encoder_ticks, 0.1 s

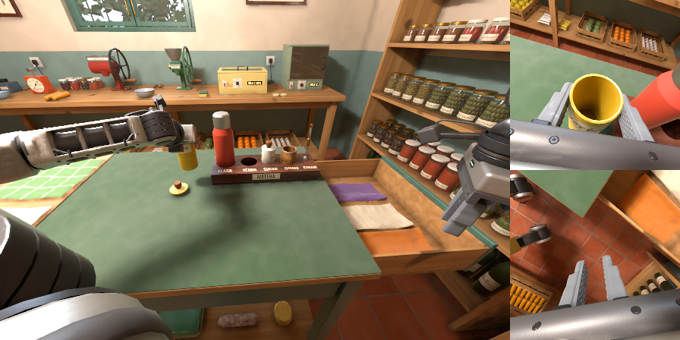R joints 114 24 -107 85 112 -87 -32, 481 -97 981, 0 -2 -100, 100 -2 0, 22. L joints 102 98 -104 119 32 -68 -103, 431 560 970, 61 59 -53, 69 -72 0, 58. Torso joints 343. Base. Head 35 34. Camera 112 51 1234, 67 48 -57, 58 -81 0
3342,2317,834,3010,3319,1059,1683,22,3209,3169,865,3398,2410,1277,872,58,343,0,0,2048,2452,2440

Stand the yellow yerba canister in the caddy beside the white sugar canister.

3341,2317,833,3011,3318,1060,1683,22,3204,3158,875,3458,2403,1214,910,53,343,0,0,2048,2452,2440
